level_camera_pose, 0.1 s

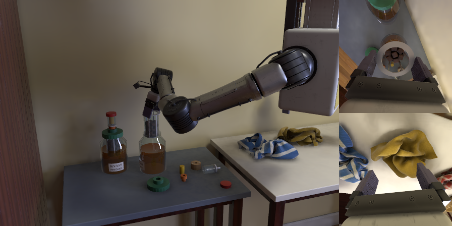R 649 502 1642, 0 100 0, 76 0 65, 94. L -87 423 1379, -31 94 13, 39 0 92, 84. Camera 715, 0 30 95, 100 2 0
R662625660500600500576500565094 L478606595469594513539500592084

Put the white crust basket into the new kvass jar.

R662625661 L478615595469594513539500592079
